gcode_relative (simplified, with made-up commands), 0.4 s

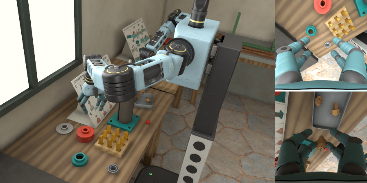R 313 -214 147, -2 3 -100, -88 -48 0, 38, tips 19 -27 131, 19 27 131, -19 19 130, -19 -19 130. L 380 286 282, 0 0 -100, -64 -77 0, 50, tips 19 33 131, 19 -33 131, -19 -33 131, -19 33 131. Base. Camera -80 1073 954, 26 -80 -53, -92 -37 11

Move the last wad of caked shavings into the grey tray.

T1 G91 G1 X-9.7 Y-23.6 Z-56.9 A-1.7 B-1.1 C4.6 S37.7
T2 G91 G1 X0.0 Y0.0 Z0.0 A0.0 B0.0 C0.0 S50.7
